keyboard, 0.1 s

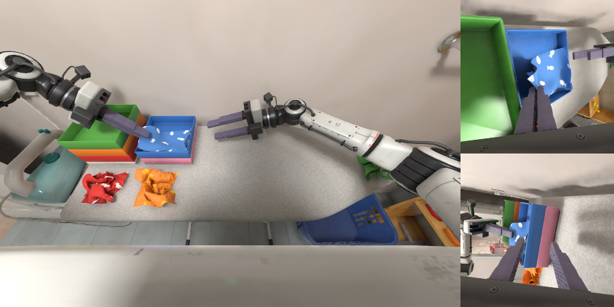R -54 386 369, -95 31 0, 31 95 0, 50. L -273 363 328, 66 75 0, 75 -66 0, 3. Base. Head 0 55. Camera 1345, 0 82 57, 100 0 0

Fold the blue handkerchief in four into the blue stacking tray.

R> r2 l1 L> f2 i1 j1 x3
